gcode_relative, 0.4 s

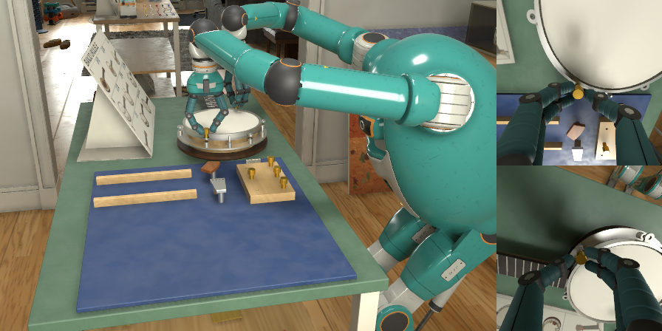R 482 -257 89, 0 0 -100, -43 90 0, 15, tips 0 -16 145, 12 15 146, -12 16 146. L 572 -41 88, 0 1 -100, -100 -5 0, 14, tips 0 16 145, 12 -15 146, -12 -15 146. Base. Camera 601 1279 568, -9 -91 -41, -99 10 0

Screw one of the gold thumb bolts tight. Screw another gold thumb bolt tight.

T1 G91 G1 X0.9 Y1.5 Z0.0 A0.1 B0.0 C47.9 S18.8
T1 M100 (thumb) 0.0 -1.0 0.0
T1 M100 (index) 0.0 1.2 0.0
T1 M100 (middle) 0.0 1.4 0.0
T2 G91 G1 X0.9 Y-1.4 Z0.2 A0.0 B0.0 C47.8 S18.4
T2 M100 (thumb) 0.0 2.5 0.2
T2 M100 (index) 0.0 -2.1 0.7
T2 M100 (middle) 0.0 -0.9 0.0
